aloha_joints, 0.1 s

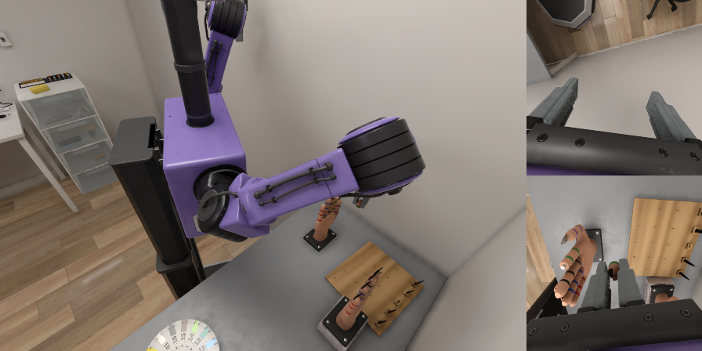R joints 135 25 37 104 110 69 -4, 493 -150 246, 0 0 -100, 54 -84 0, 16. L joints 161 -17 -82 91 68 -128 -31, 250 500 598, 0 0 -100, 0 100 0, 94. Torso joints 783. Base. Camera 45 -566 816, 22 72 -66, 96 -28 1
[2.810, -0.297, -1.433, 1.585, 1.181, -2.241, -0.542, 1.00, 2.364, 0.433, 0.643, 1.810, 1.920, 1.196, -0.071, 0.17, 0.783, 0.000, 0.000, 0.000]

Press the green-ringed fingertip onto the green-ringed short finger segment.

[2.809, -0.296, -1.433, 1.585, 1.181, -2.241, -0.541, 1.00, 2.415, 0.360, 0.751, 1.853, 1.964, 1.252, 0.009, 0.00, 0.783, 0.000, 0.000, 0.000]
